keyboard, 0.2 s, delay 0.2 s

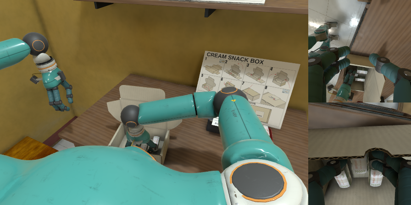R -73 642 546, 6 97 23, -97 1 24, 42, tips 0 -30 145, 12 29 146, -12 29 146. L -349 445 611, 14 99 -3, 11 1 99, 32, tips 0 25 145, 12 -24 146, -12 -24 146. Base. Camera 676, -2 59 80, 100 4 0

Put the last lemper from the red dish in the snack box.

R> d2 r35 s5 x1
